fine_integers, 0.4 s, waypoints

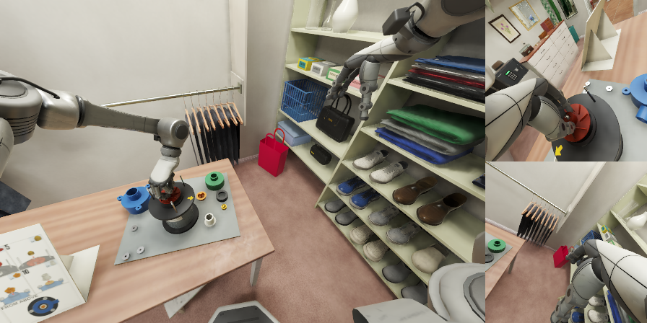R 499 -324 527, 0 0 -100, 100 0 0, 104, tips 9 -10 133, 25 112 135, 7 113 135, -11 113 131. L 543 215 205, 0 0 -100, 89 -46 0, 16, tips 16 -33 134, 26 -67 135, 7 -65 135, -11 -47 60. Base. Camera 138 -13 699, 73 -10 -68, -13 -99 0
49917,-32438,52744,-22194,-22194,0,10370,876,-996,13308,2489,11224,13492,652,11267,13535,-1138,11307,13135,54257,21490,20461,-26780,-16384,-58,1643,1575,-3333,13382,2560,-6697,13488,656,-6497,13465,-1079,-4657,6034,0,0,0

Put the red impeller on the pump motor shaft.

49938,-32419,52741,-22201,-22200,5,10370,876,-994,13308,2491,11222,13493,654,11266,13535,-1140,11305,13135,54238,21531,20357,-26786,-16381,-47,1441,1576,-3226,13356,2563,-6794,13487,661,-6600,13464,-1077,-4590,6068,4,-12,-3
